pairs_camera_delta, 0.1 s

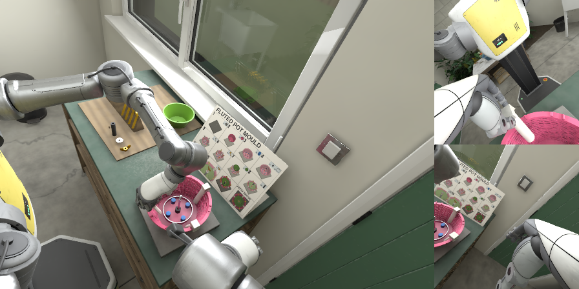R 16 264 513, -22 69 69, 77 -32 56, 104, tips 9 -10 133, 25 112 135, 6 113 135, -11 113 131. L -215 190 735, -22 68 69, 82 -26 52, 10, tips 16 -33 134, 16 -69 135, 7 -49 67, -11 -47 60. Base. Camera 867, 22 -68 -70

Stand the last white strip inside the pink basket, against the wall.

R: position x=+0 y=+0 z=+0 rotation rx=+0.1 ry=+0.0 rz=+0.0 middle middle_x=+0 middle_y=+0 middle_z=+0 | L: position x=-6 y=+16 z=+17 rotation rx=+0.1 ry=+0.2 rz=-0.4 grip=-10 thumb thumb_x=+3 thumb_y=-35 thumb_z=-15 index index_x=+7 index_y=+35 index_z=-17 middle middle_x=+0 middle_y=+0 middle_z=+0 ring ring_x=+0 ring_y=+0 ring_z=+0 | base forward=+0 left=+0 turn_left=+0.0
